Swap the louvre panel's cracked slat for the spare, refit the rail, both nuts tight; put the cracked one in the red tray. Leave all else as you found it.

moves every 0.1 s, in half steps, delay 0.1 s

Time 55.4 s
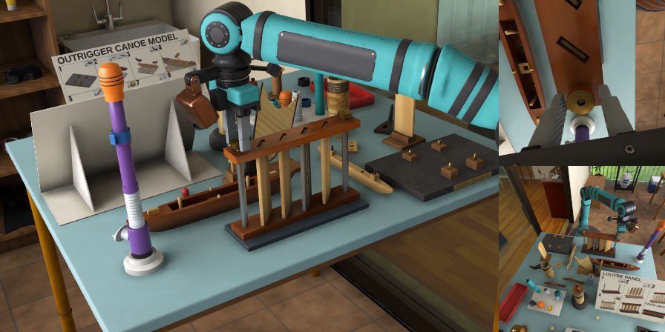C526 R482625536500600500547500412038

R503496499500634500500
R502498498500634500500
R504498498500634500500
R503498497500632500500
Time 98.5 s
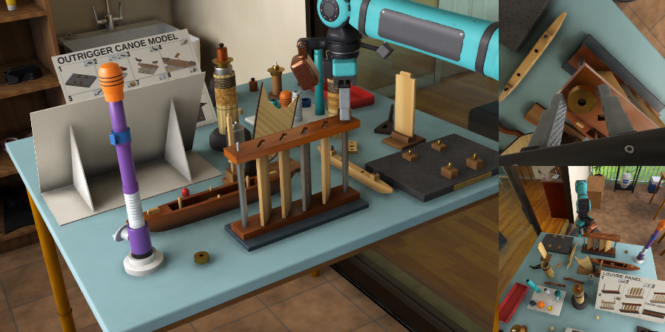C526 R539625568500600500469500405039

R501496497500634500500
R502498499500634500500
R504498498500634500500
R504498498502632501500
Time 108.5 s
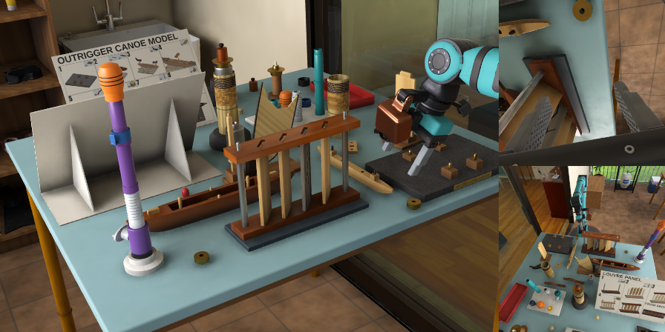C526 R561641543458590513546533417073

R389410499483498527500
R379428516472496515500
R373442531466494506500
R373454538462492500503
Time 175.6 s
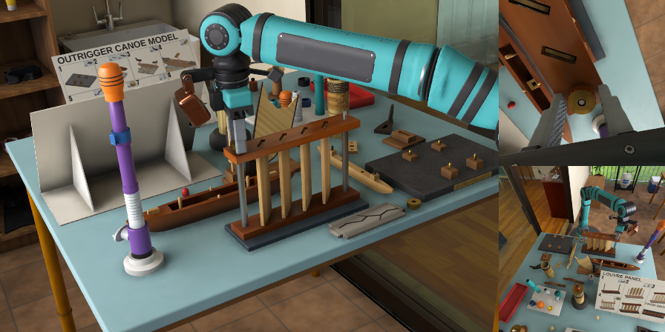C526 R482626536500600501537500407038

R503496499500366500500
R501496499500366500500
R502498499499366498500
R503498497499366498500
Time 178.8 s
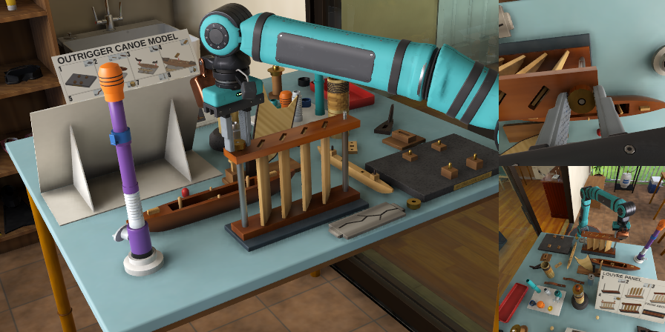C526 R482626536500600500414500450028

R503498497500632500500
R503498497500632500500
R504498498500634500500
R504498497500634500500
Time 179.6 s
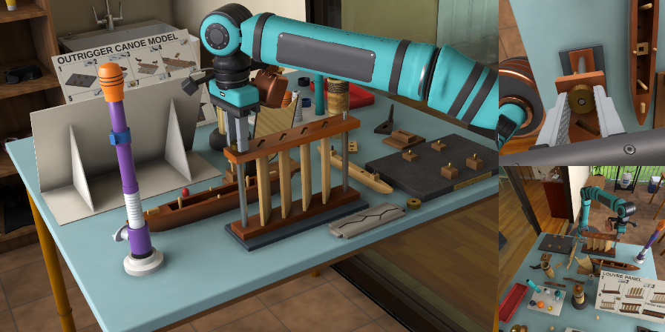C526 R482626536500600500464500593028

R503498497500594500510
R502498498500560500500
hold
R502496498500482500500
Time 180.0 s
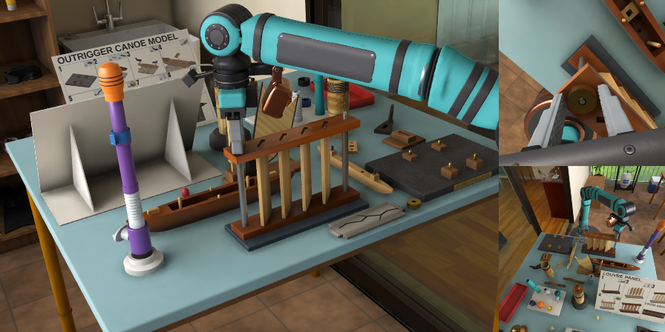C526 R482626536500600500507500600038

R502496498500430500500
R502496498500390500500
R502498498500372500500
R502498499502366501500
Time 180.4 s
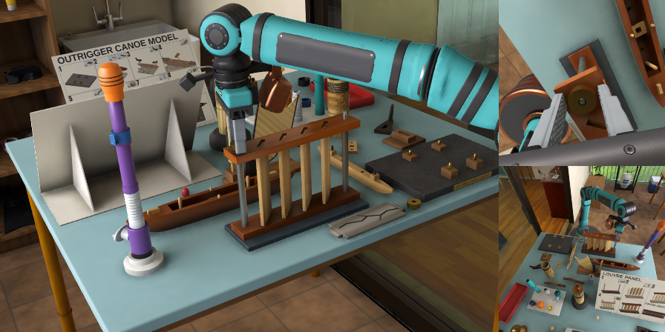C526 R482626536500600500455500589038

R504498497502366501500
R504496498502366501500
R503496497500366500500
R504496498500366500500
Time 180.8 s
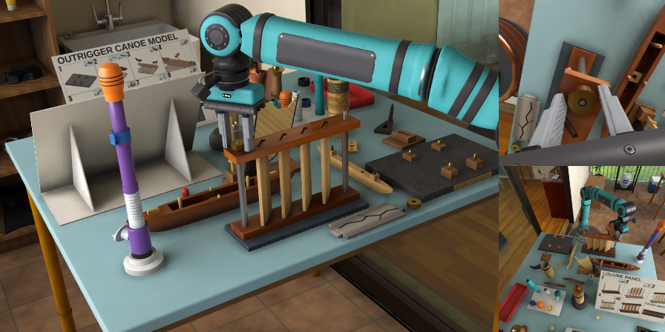C526 R482626536500600500404500529038

R502498499500366500500
R502498498500366500500
R502498498500366500500
R503496497500366500500
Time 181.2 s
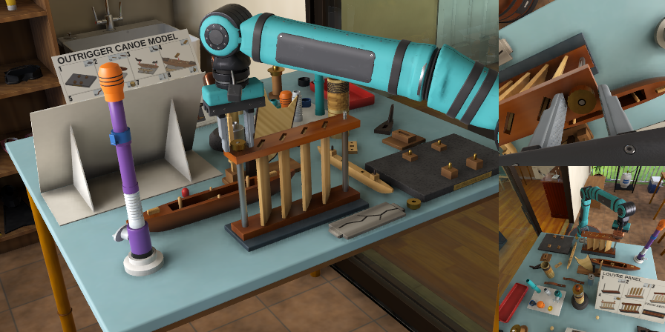C526 R482626536500600500409500459038

R503496499500366500500
R504496498500366500500
R502498499500366500500
R504498498500368500500
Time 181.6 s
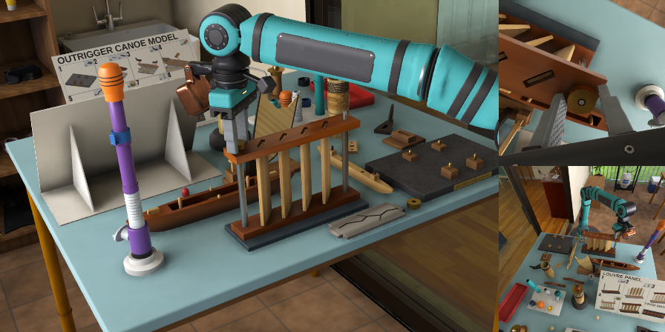C526 R482626536501600500477500403038

R502498500500368500500
R504496498500366500500
R502496498500366500500
R503496497498366499500
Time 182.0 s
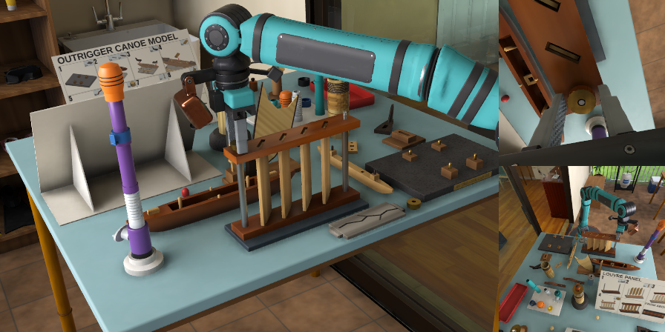C526 R482626536500600501555501416038

R503498499498366499500
R501498499500366500500
R502498499500366500500
R503496497500366500500
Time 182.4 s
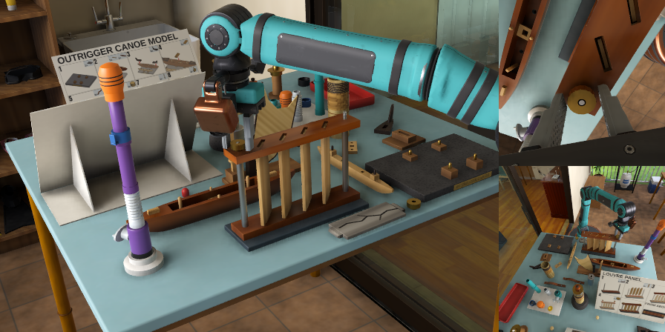C526 R482626536500600500598500483038

R504496497500366500500
R502496498500374500500
R502496499500398500500
R503498499501426498462
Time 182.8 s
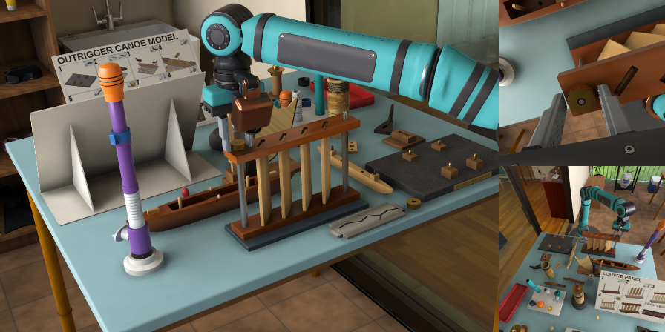C526 R482626536499600500584500555038

R504498498501460498500
R503498497500482500500
R503496497500496500500
hold
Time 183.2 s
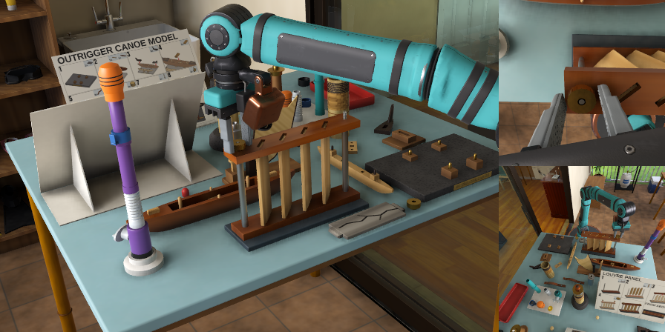C526 R482626536500600500572500569037

hold
hold
hold
R501496499500546500500
R501496499500592500500
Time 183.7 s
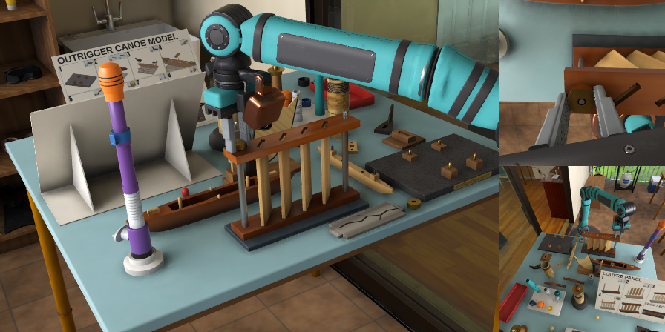C526 R482626536500600500576500565028

R501496498500626500500
R503496499500634500500
R503496499500636500500
R502496498500636500500
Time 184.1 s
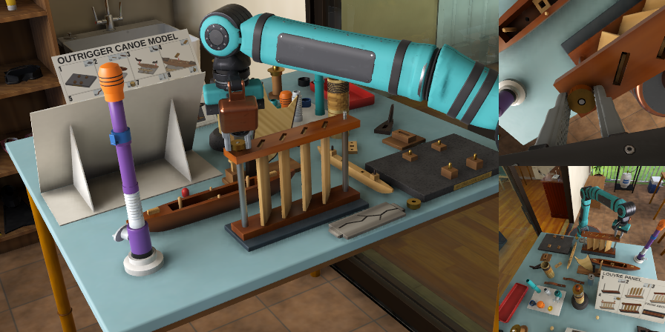C526 R482626536500600500600500492028

R504496500500636500500
R504496499501636502500
R504496498501636502500
R504496499500636500500
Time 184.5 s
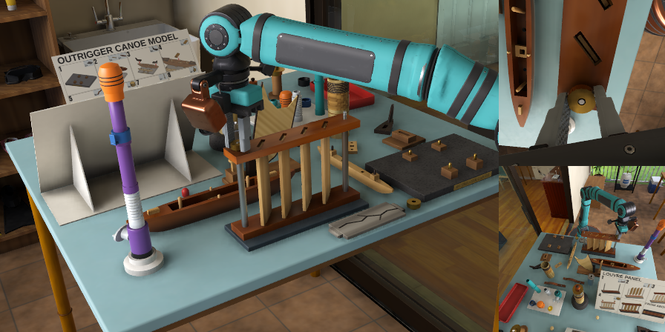C526 R482626536500600500569500428028

R504496498500636500500
R505496498502636501500
R505498497502636500500
R504498498500636500500
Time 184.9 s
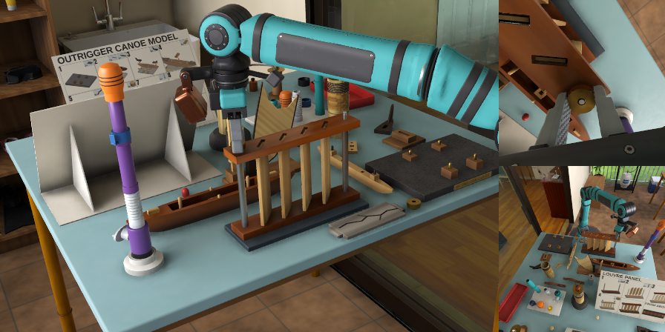C526 R482626536500600500484500401028

R504498497500636500500
R506498498500636500500
R505498497500630500500
R504498496500616500500
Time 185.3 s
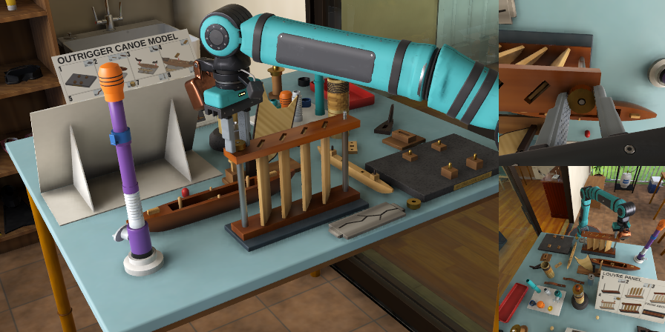C526 R482626536500600500423500437028

R505498496500600500500
R503498497500590500500
R503498497500586500500
R503498496500586500500
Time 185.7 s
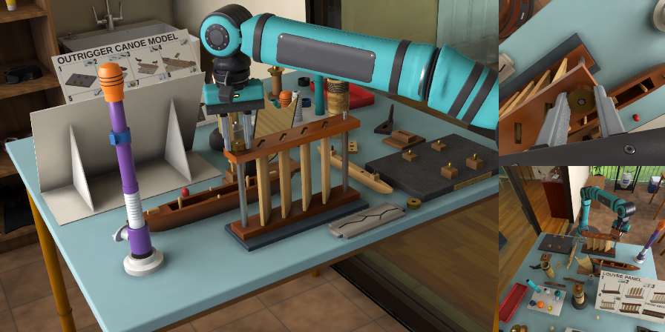C526 R482626536500600500400500493028

R504498496500578500500
R504498498500552500500
hold
hold
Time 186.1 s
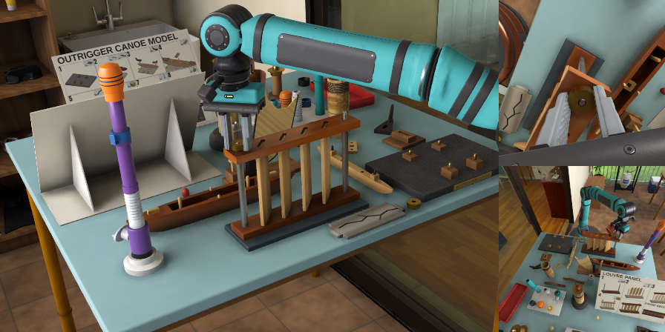C526 R482626536500600500406500533028

hold
R504498499500518500500
R504498499500534500500
R504498499500546500500
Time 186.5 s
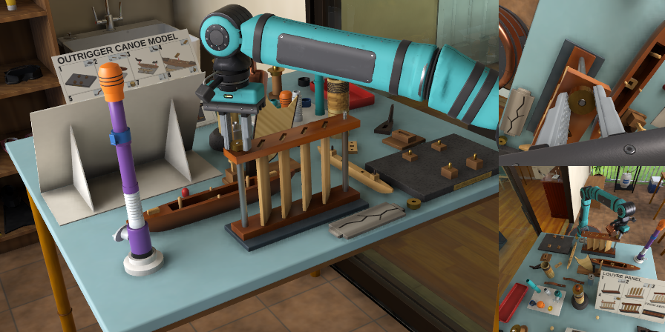C526 R482626536500600500408500538028

R504498498500546500500
R504498498500534500500
hold
hold
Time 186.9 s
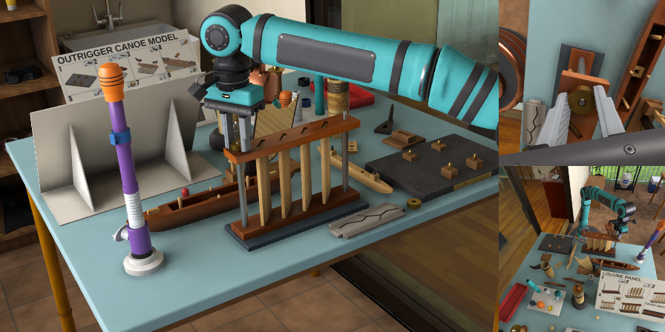C526 R482626536500600500419500558028

hold
hold
R503496498500504500518
hold
hold
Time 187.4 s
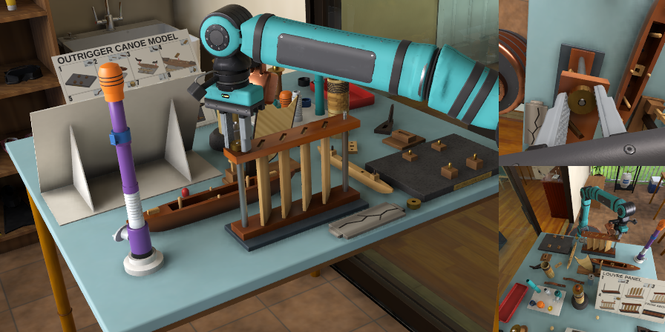C526 R482626536500600500419500559046

hold
hold
hold
R503472498
R506448498502496503500
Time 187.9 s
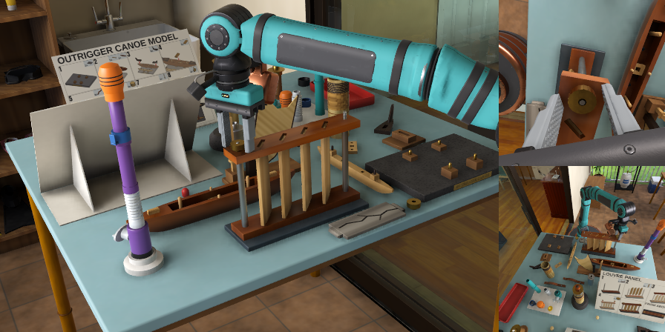C526 R482626536500600500420500560046

R524444495515480516500
R546462491528460531500
R564486487540444543500
R572506485545438548500
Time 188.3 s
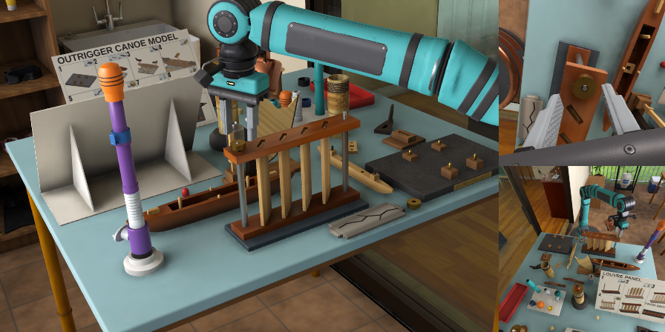C526 R486619535488599509413485547046

R576526488548432544500
R595538494552420532500
R613548501557412516500
R629556513558408496500
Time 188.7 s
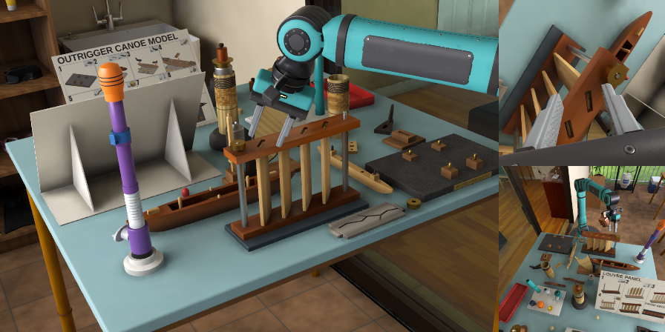C526 R497622534461589522409459507046

R637562521559408476500
R640564527561410464500
R640562528562412459500
R640562529561412457500
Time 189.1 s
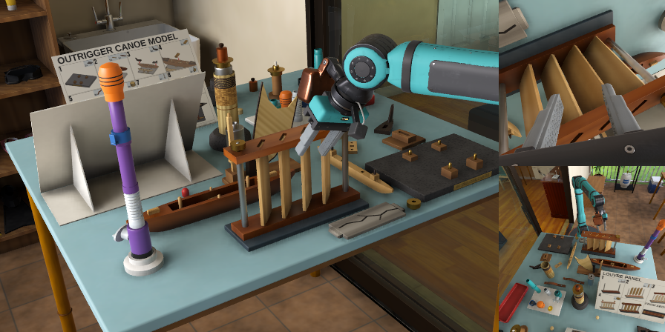C526 R520633537454584528420475445046

R636560530558412458500
R626556531547416459500
R618554531536420459500
R607552533519422454500
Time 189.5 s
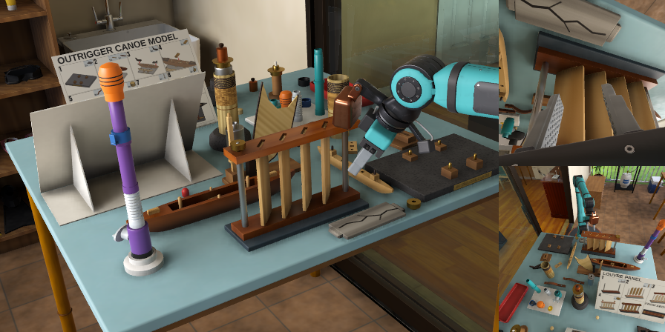C526 R544643542458584535460517410046

R601552538500422446500
R596550543486422437500
R593554548473422431500
R585556545468430433500
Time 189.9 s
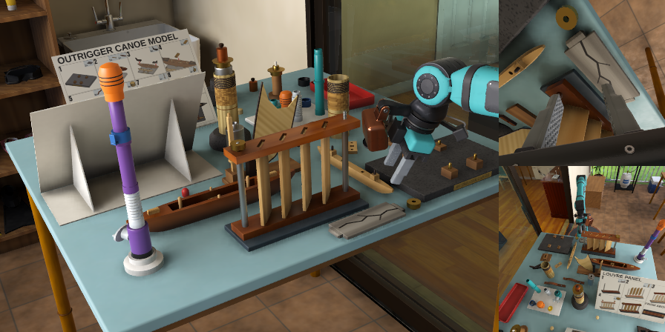C526 R562653549471593522512526404046

R561558533474452449500
R535554519484472470500
R515538505
R504522500497496494500
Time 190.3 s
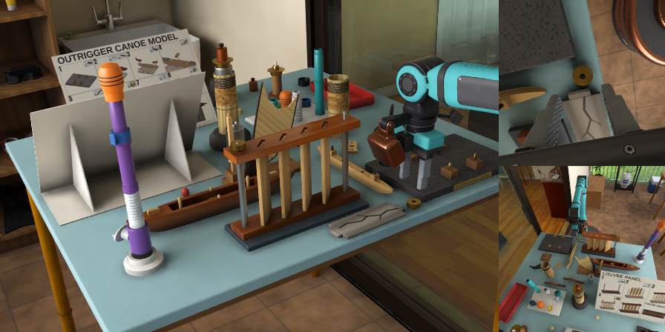C526 R574663555497600502548503412046

R501508498
hold
hold
hold
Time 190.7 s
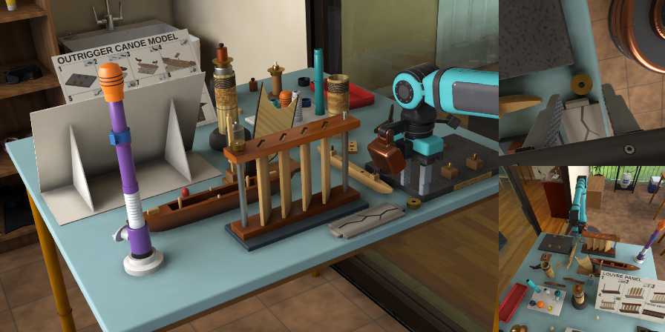C526 R574666556500600500550500413046

hold
hold
R498500499
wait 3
R501520498
R503542499
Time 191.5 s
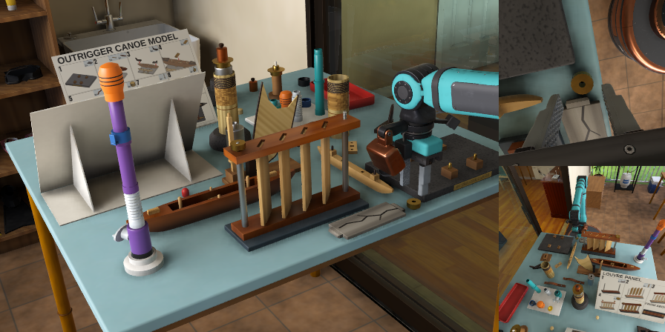C526 R574666556500600500550500413046

R503554499
R501548498
R502534497
R501520498
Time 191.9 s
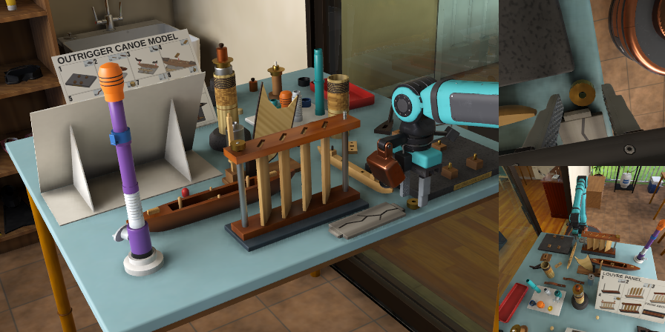C526 R574674556500600500550500413046

R501510498
hold
hold
R501498498500500500460
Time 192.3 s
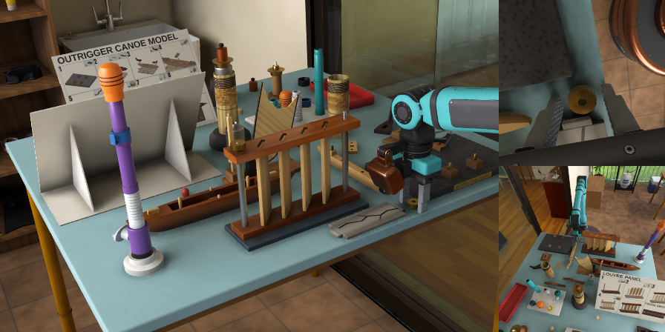C526 R574678556500600500550500413046

R501498498500500500460
R501498498500500500462
hold
hold
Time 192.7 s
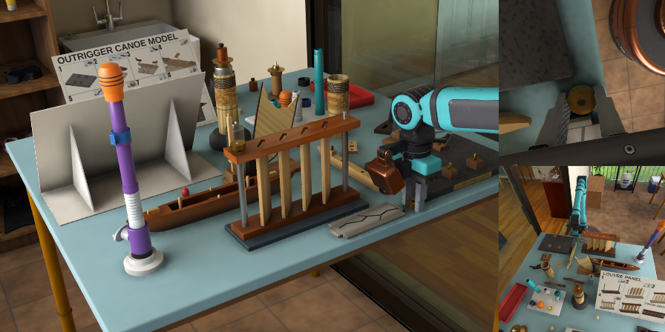C526 R574678556500600500550500413028

hold
R501468498
R498436499500494500500
R493396500500476500500
R486370504500456500500
R480352506500436500500
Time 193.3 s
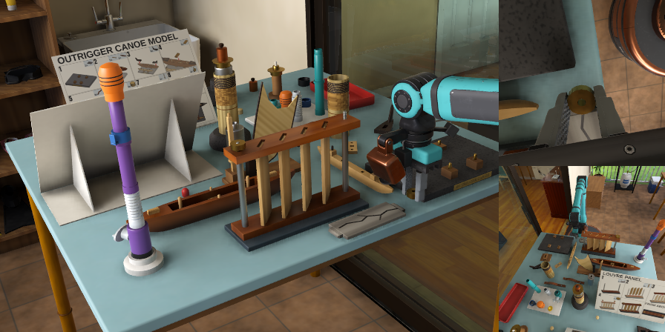C526 R573666556500600500556500417028

R471348508500424500500
R458350513500414500500
R442358518500410500500
R419374526499408498500
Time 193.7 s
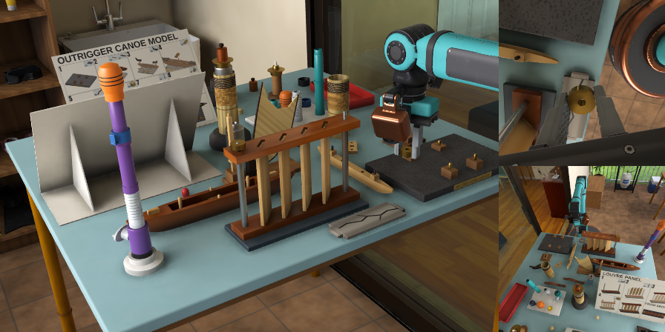C526 R568640558499600500587501451028

R398390532499410498500
R382408538500412500500
R379426538500418500500
R401460531500434500500
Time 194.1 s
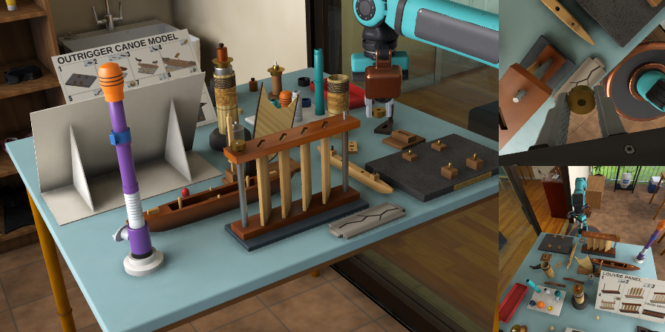C526 R550621564500600500600500503028

R432492522500456500500
R467510510
R489512501501490502500
R499506498
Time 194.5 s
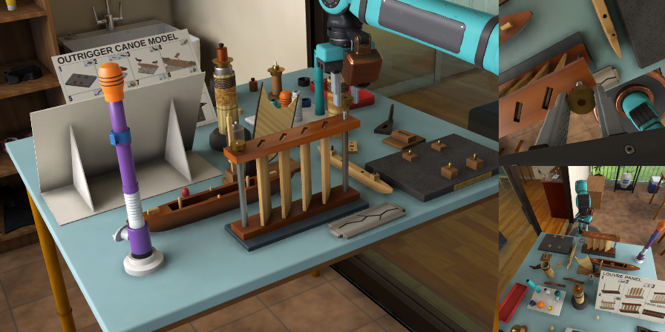C526 R539619568501600500596500528028

R501502498
R500500500500500500500
hold
R502498499
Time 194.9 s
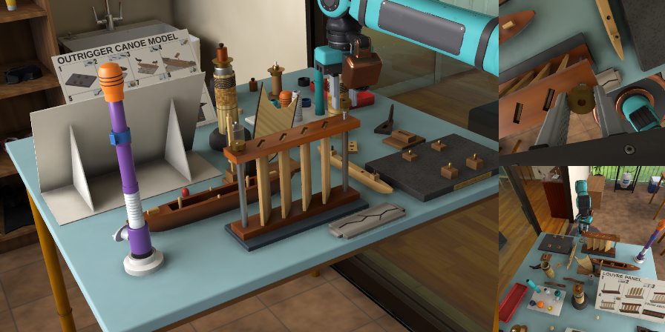C526 R538620568500600500596500529028

hold
hold
R505496497
hold
R505496497
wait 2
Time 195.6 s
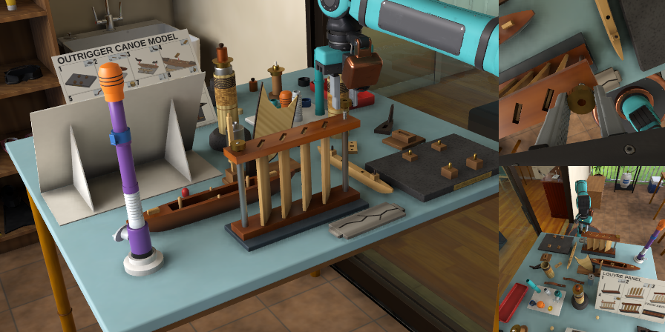C526 R539620568500600500596500529028

R503498497500496500500
R503500497500486500500
R503504497500482500500
R503506499
R503510499
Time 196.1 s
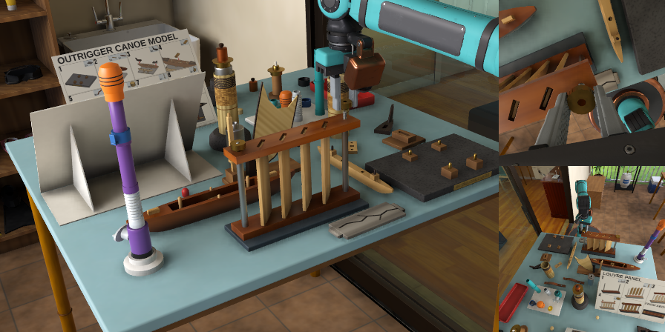C526 R539621567500600500593500537028

R503510499
R503510497
R503510497
R503512497
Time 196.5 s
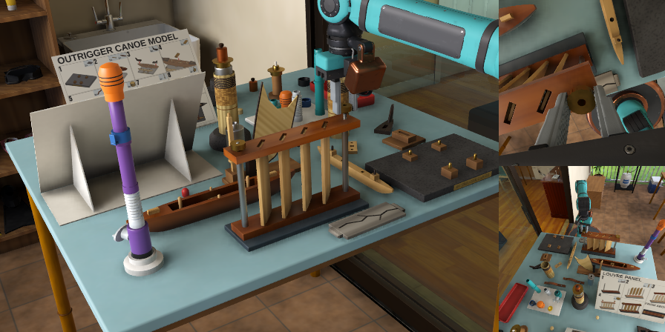C526 R539623567500600500593500537028

R503512499
R503510499
hold
R503496499
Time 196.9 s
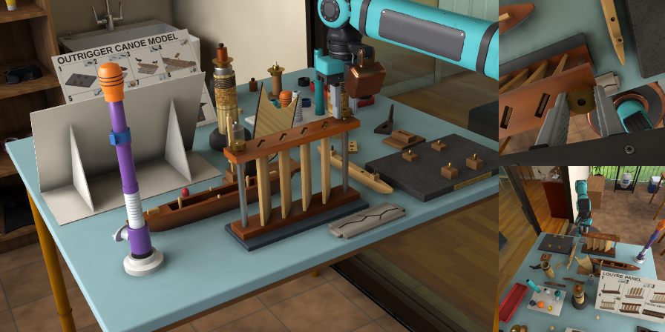C526 R539625568500600500593500537028

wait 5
R503498497500544500500
R503498499500590500500
R503498499500624500500
R502498498500632500500
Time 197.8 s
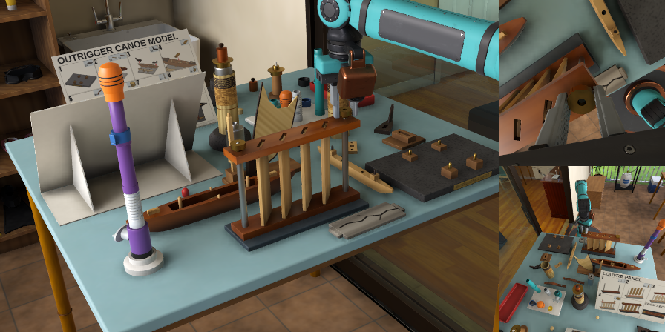C526 R539625567500600500600500496028

R504498498500634500500
R504498499500634500500
R504498498500634500500
R504498499500634500500
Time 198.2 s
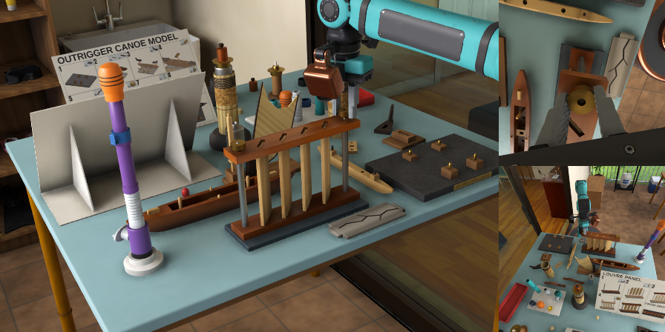C526 R538625568500600500566500425028

R504498498500634500500
R505498499500634500500
R505498497500634500500
R504498498500634500500
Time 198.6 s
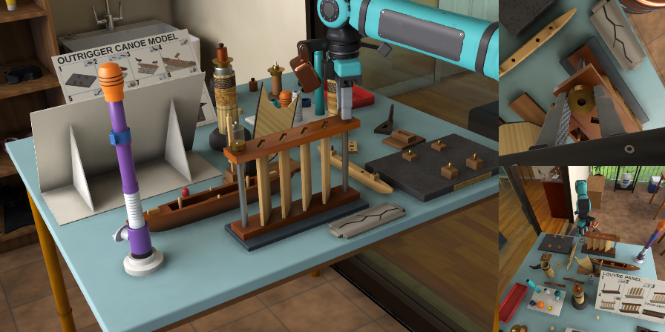C526 R538625568500600500501500400028

R506498497500634500500
R506498498500634500500
R505498497500634500500
R506498498500634500500
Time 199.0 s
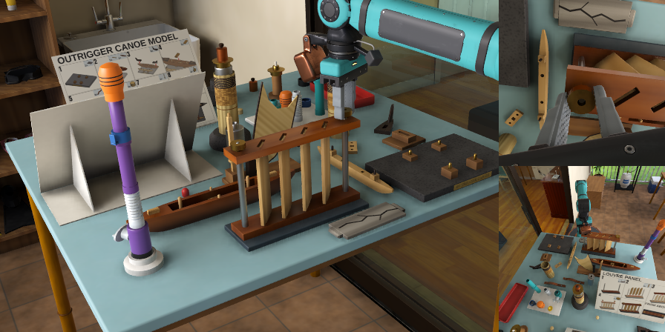C526 R538625568500600500421500438028

R505498497500634500500
R504498496500634500500
R505498497500634500500
R504498496500634500500
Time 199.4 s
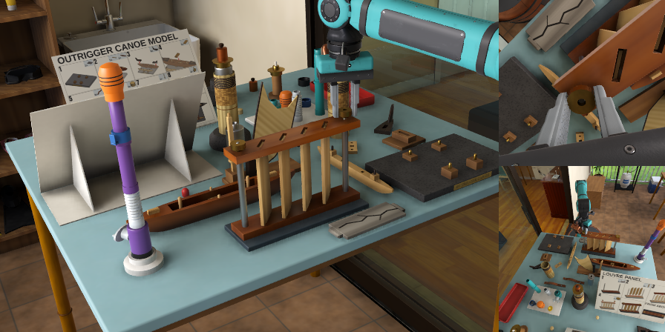C526 R539625568500600500401500515028

R505498495500634500500
R505498496500634500500
R504498495498634501500
R504498496499634501500
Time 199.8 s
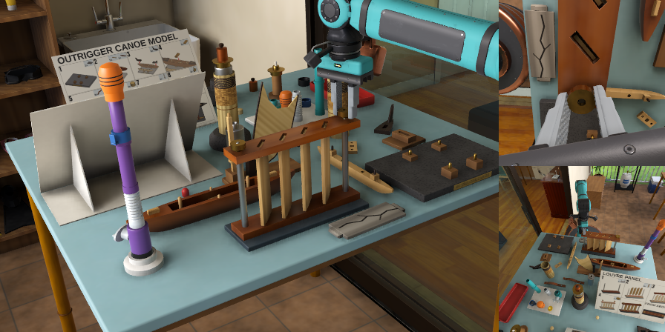C526 R539625568500600500435500576028

R503498495499634502500
R503498497500634500500
R503498496500618500500
R502498496500594500510
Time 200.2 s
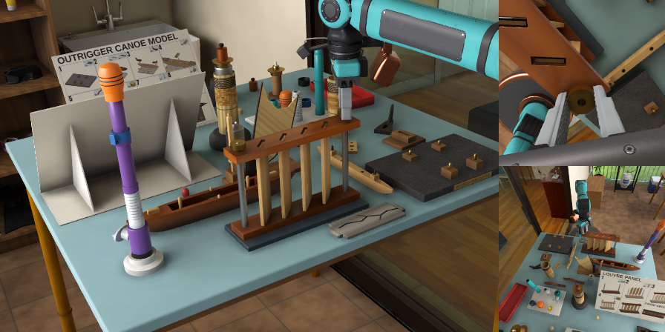C526 R539626568500600500519500598028

R504498497500560500500
hold
R502498499500482500500
R502496499500430500500
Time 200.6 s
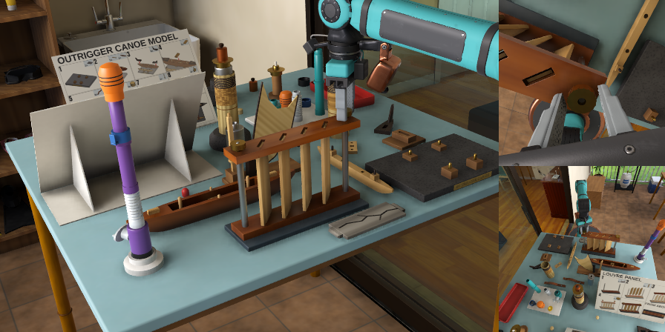C526 R539626568500600500543500590038

R502494499500390500500
R501494497500372500500
R502496498500366500500
R502498498500366500500
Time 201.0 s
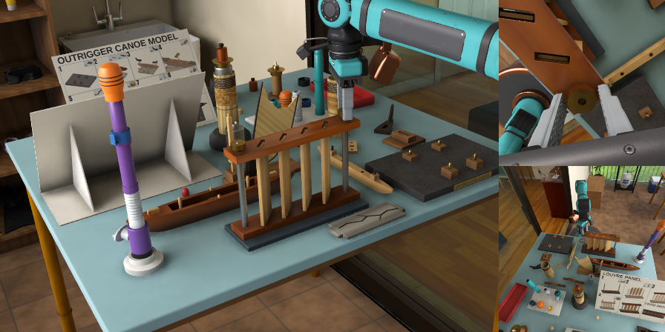C526 R539625568500600500482500598038

R502498499500366500500
R504498497502366501500
R503496497502366501500
R503496498501366502500
